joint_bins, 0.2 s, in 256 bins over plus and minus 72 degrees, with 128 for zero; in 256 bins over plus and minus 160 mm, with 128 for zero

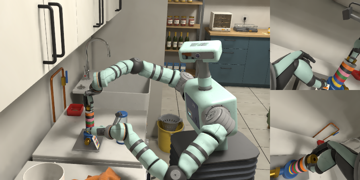R joints 118 35 -92 65 124 -124 152, 636 -124 198, -1 1 -100, 50 -86 -1, 21, tips 13 20 104, 21 53 106, 6 54 106. L joints 54 36 -29 102 58 -53 102, 614 21 148, 14 -90 -40, -99 -15 0, 41, tips 13 -3 104, 12 -76 105, 5 -37 62. Torso joints 196. Base. Camera 641 1286 832, -16 -92 -36, -99 16 2

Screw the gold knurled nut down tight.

130 122 123 117 139 122 138 24 127 116 132 129 135 130 128 136 131 128 128 128 128 128 128 128 127 128 128 128 128 128 128 128 128 128 128 128 128 128
